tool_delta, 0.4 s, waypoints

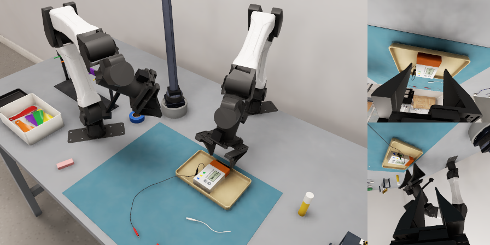R -72 541 677, 80 57 20, -20 -5 98, 30. L 123 687 630, -26 92 -30, 75 0 -66, 75. Camera 742, 0 65 76, 100 -1 0

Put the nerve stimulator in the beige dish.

R500500500500500500499 L492499461500499500500
